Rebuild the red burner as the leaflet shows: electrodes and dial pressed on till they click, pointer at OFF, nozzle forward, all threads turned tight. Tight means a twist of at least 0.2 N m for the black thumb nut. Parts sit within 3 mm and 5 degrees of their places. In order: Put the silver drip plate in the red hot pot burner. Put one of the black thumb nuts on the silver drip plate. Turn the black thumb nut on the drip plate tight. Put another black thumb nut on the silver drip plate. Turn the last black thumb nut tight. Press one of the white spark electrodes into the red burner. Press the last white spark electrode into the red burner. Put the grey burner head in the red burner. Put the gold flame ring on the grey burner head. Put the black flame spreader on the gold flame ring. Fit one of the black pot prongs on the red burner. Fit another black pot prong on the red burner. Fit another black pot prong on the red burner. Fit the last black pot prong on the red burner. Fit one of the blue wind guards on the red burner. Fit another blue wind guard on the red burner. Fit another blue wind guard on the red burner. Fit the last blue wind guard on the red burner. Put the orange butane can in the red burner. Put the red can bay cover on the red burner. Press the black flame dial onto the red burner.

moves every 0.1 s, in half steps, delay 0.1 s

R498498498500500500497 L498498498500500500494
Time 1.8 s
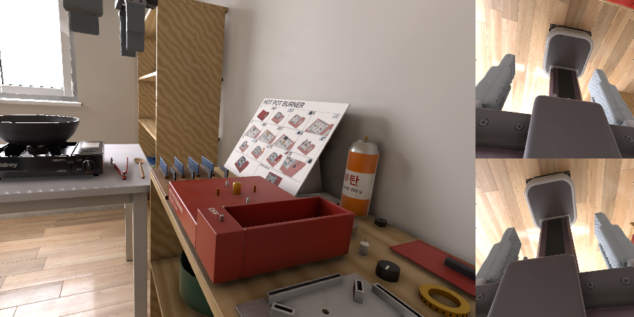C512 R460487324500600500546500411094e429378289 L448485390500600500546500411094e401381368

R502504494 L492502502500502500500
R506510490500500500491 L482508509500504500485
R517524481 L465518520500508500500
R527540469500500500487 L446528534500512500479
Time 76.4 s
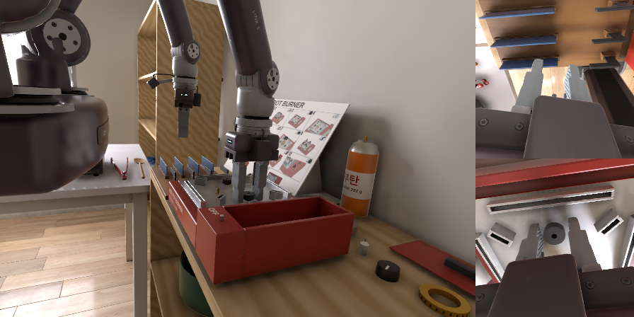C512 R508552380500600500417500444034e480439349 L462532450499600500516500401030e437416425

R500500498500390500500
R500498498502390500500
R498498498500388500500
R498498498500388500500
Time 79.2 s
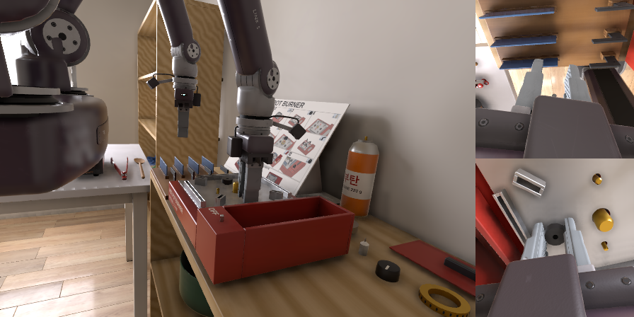C512 R508552380500600500471500596025e481439349 L462532450499600500516500401030e437416425

R500500498500522500500
R500500498500544500500
R500500498500574500500
R500500498500598500500e496504496 Le502500500
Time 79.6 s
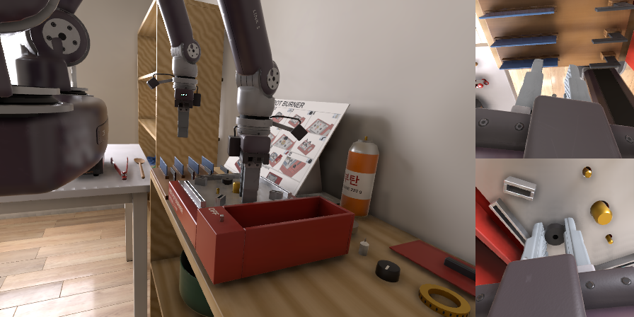C512 R508552380500600500495500600025e481439349 L462532450499600500516500401030e437416425

R500500498500610500500
R500500498500612500500
R500500496500612500500
R498500496500612500500
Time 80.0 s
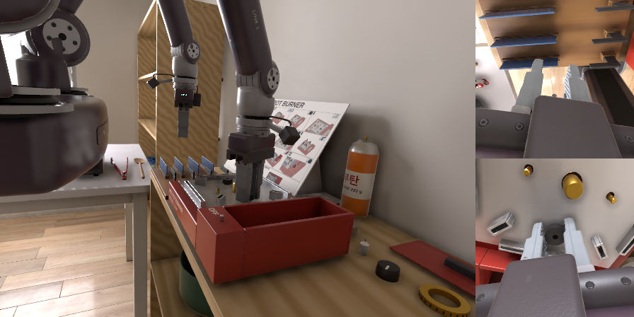C512 R508552380500600500570500572025e480439348 L462532450499600500516500401030e437416425

R498500496500612500500
R498500496500612502500
R498500496500612502500
R498500496500612500500
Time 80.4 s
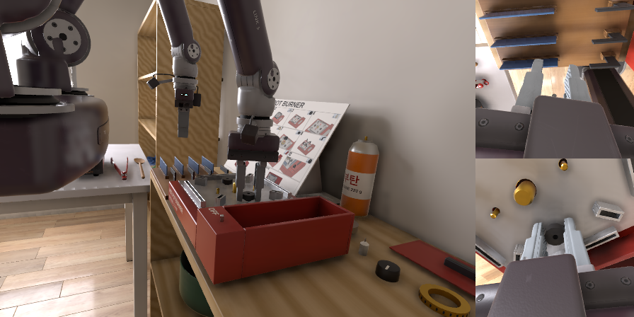C512 R508552380500600500600500494025e480439349 L462532450499600500516500401030e437416425

R496500496500610500500
R496500496500610502500
R496500496500612502500
R496500496500612500500
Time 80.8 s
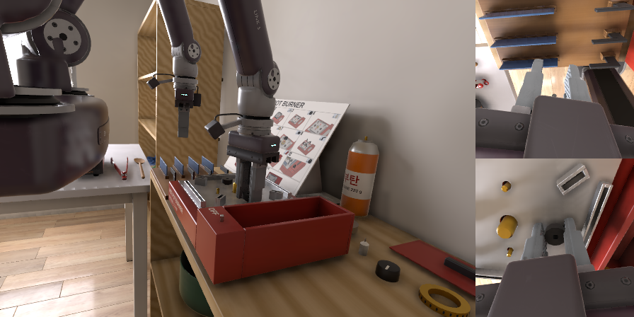C512 R508552380500600500562500421025e481439349 L462532450499600500516500401030e437416425

R496500496500612502500
R496500496500610502500
R494500498500610500500e496504496 Le504500500
R496500498500612500500
